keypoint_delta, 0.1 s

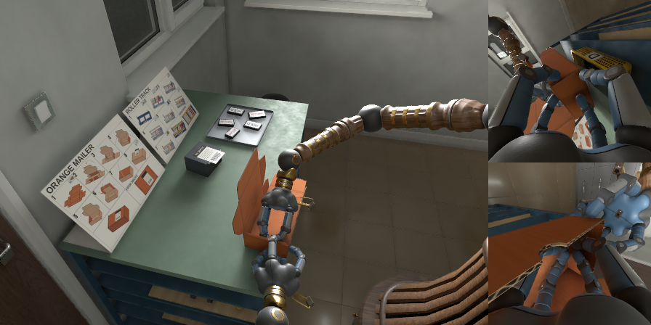R 74 937 646, -26 57 -78, -79 -58 -17, 14, tips 0 -15 178, 19 1 180, 2 19 180, -15 2 178. L 97 922 591, 16 34 93, 27 89 -37, 66, tips 0 40 179, 38 1 179, 1 -46 180, -38 -4 178. Base. Camera 1783, -1 67 74, 100 2 0

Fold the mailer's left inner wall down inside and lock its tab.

R499506496516510503488490496t500497501i511498504m500514506r496495502 L498502505503486503512513493t500500499i499500500m495518494r501491501 B500500500
